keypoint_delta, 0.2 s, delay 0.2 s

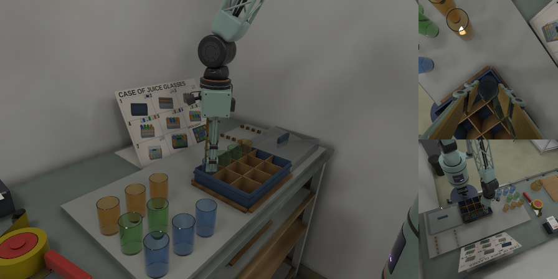R 27 415 777, 0 100 0, -9 0 100, 52. Camera 1363, 2 40 91, 100 -5 0

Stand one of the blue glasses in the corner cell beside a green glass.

R500500500502500476498500524
